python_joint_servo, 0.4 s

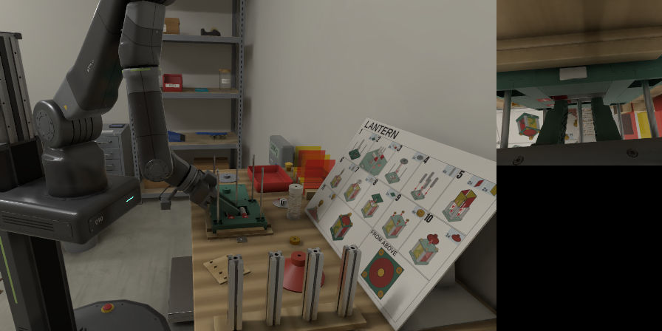R joints 17 52 121 135 47 6, 481 44 39, 72 33 -61, -41 91 -1, 24. Torso joints 479. Base. Camera 688 -660 406, -22 92 -32, 97 24 3
arm.servo_j([0.289, 0.907, 2.111, 2.358, 0.826, 0.103])
arm.gripper.move(0.024)
torso.move(0.479)
base.move(0.000, 0.000, 0.000)

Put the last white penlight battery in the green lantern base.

arm.servo_j([0.278, 0.881, 2.108, 2.339, 0.761, 0.139])
